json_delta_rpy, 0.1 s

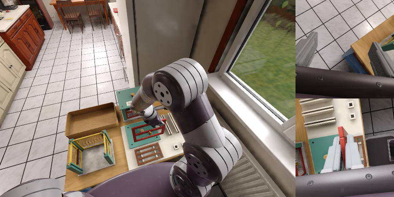R 335 -197 1172, 1 -48 -88, -100 -1 0, 10. L 132 434 1123, 47 50 -73, 72 -69 0, 94. Base. Camera 15 -30 1775, 63 -19 -76, -29 -96 0

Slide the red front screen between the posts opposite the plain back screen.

{"right": {"position": {"x": 0.0, "y": 0.8, "z": 0.1}, "grip": 0.00}, "left": {"position": {"x": 0.0, "y": 0.7, "z": -0.3}}, "base": {"forward": 0.0, "left": 20.7, "turn_left": 0.0}}
